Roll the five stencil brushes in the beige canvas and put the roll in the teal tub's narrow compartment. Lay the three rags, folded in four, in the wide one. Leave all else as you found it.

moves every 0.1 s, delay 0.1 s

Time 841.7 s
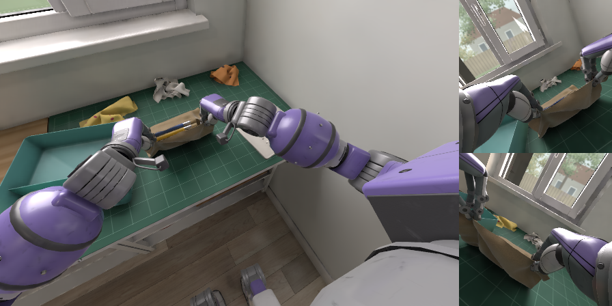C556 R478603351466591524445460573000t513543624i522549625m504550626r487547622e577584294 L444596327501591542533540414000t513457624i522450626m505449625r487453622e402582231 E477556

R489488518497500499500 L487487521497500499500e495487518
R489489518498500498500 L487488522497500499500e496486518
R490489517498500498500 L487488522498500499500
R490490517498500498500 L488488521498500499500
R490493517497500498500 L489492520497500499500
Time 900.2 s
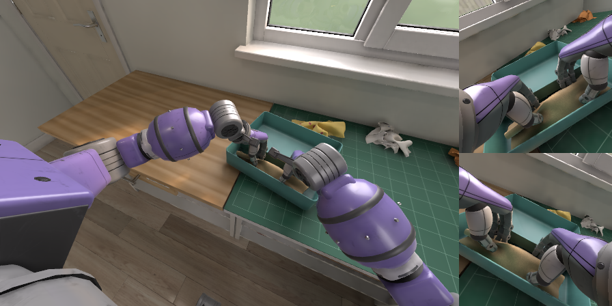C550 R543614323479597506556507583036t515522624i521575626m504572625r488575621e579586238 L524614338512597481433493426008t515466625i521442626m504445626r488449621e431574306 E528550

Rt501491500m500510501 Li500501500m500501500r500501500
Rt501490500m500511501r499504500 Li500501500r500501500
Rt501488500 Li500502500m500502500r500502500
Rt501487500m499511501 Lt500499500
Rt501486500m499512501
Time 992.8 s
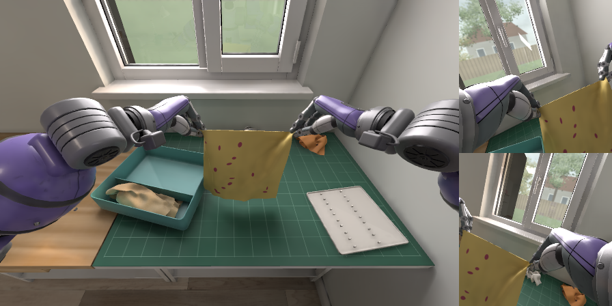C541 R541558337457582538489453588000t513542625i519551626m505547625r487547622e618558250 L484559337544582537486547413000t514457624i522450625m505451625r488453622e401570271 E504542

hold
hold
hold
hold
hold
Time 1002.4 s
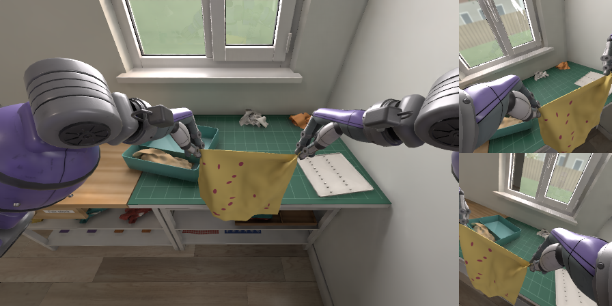C541 R540563322467594508490489599000t513542625i519551626m505547625r487547622e615553256 L483563322533594507488512401000t514456624i522450625m505451626r488453622e405565281 E504542

R500505497497500499500 L501505497497499501500
R500506497 L500506497
R500506498 L500506498
R500507499 L500506499
R500508500 L500507500
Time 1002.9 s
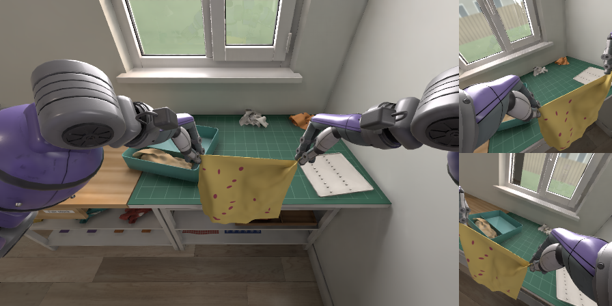C541 R540565320469595503490493599000t513542625i519551626m505547625r487547622e615554256 L484565321531595503489507401000t514456624i522450626m505451626r488453622e406566281 E504542

R500508500 L500509501
R500509500 L500510501
R500510501501501500500 L500510501501500500500
R500511501502500500500 L500511500
R500512501502500500500 L500512500502500500500
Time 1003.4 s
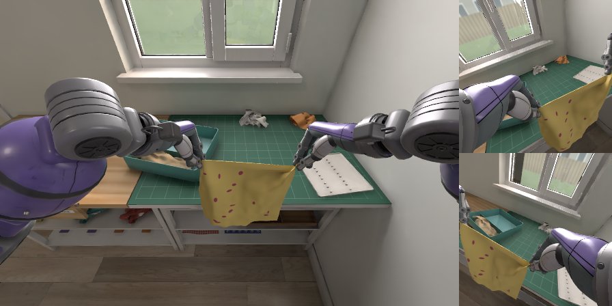C541 R540569320469595504491493599000t513542625i519551626m505547625r487547622e615555255 L484569321531595504489508401000t514456624i522450626m505451626r488453622e405568279 E504542

R500513501 L499513501
R500513501501500500500 L499513502502500500500
R500513502502500500500 L500513502
R501513502502500499500 L501512501502500500500
R500513501502500499500 L500513501
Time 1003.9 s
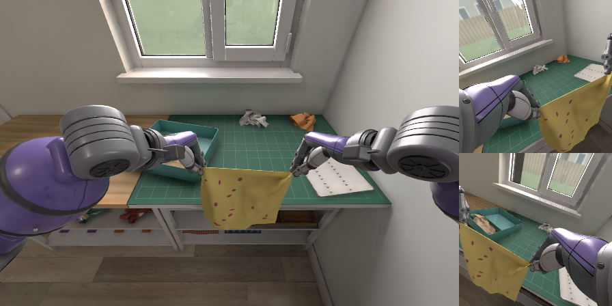C541 R540576321469595507491490599000t513542625i519551626m505547625r487547622e616558251 L484576322531595506488511401000t514456624i522450625m505451626r488453622e403571275 E504542

R500513501 L500512502502500500500
R500512502502501500500 L499512502
R501511504 L500512503502500500500
R500511504502500500500 L500512504
R500510506 L500510506502500501500
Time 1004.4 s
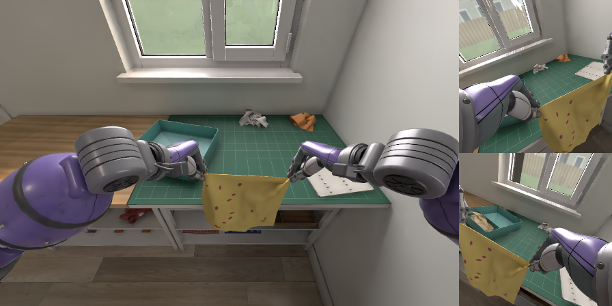C541 R540582322469595510491487599000t513542625i519551626m505547625r487547622e615561249 L484582323531595509488514402000t514456624i522450625m505451626r488453622e402574271 E504542

R500509507502500499500 L500508507
R500509508 L500508508502500500500
R500508508502500500500 L500508508502500500500
R500507509502500500500 L500508509
R501507509 L500507509502500500500
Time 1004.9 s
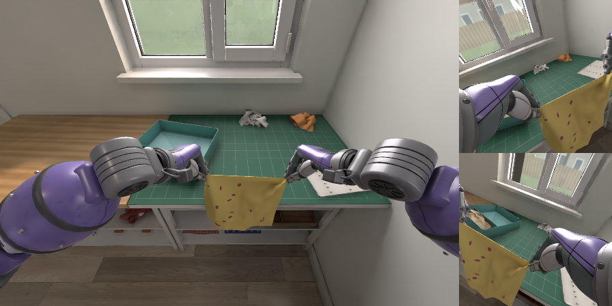C541 R540587326470595513491484598000t513542625i519551626m505547625r487547622e614564249 L484587326530595512488516402000t514456624i522450625m505451626r488453622e402576269 E504542

R500507509502500500500 L500507509
R500507508502500500500 L500507509502500500500
R500508509502501499500 L500507509502500500500
R500507509e498502503 L500507508502499500500
R500506507502500500500 L500506507
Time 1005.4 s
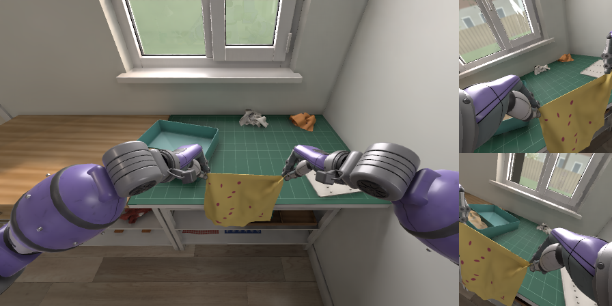C541 R540591331471594516491481598000t513542625i519551626m505547625r487547622e612566250 L484591331530594515488519403000t514456624i522450625m505451626r488453622e403578268 E504542

R501503505 L500504505501500500500
R500503502 L500502503
hold
hold
hold
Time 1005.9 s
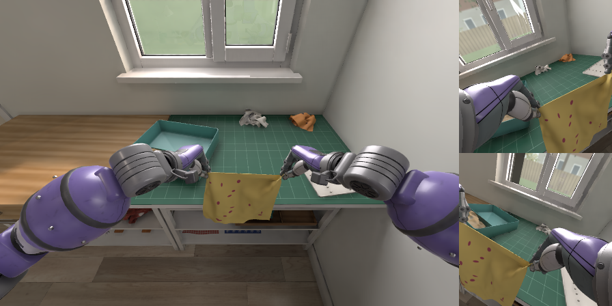C541 R540593333471594517491479597000t513542625i519551626m505547625r487547622e612567251 L484593334530594516489521403000t514456624i522450625m505451626r488453622e403579268 E504542

hold
hold
L500499500
hold
hold
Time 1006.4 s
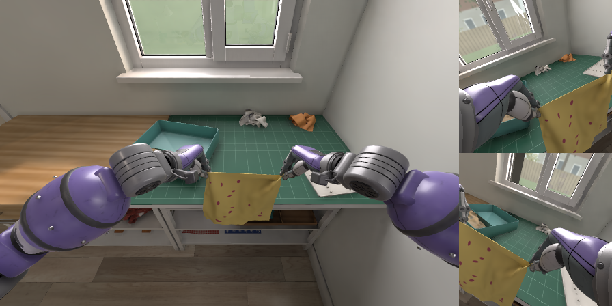C541 R540593333471594517491479597000t513542625i519551626m505547625r487547622e612567251 L484593334530594516489521403000t514456624i522450625m505451626r488453622e403578268 E504542

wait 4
R503501501 L502501501
R506502501 L506502501500500501500e504500505
R510503501 L510503501
R513504502500500499500 L512504501
R514505502 L514506502
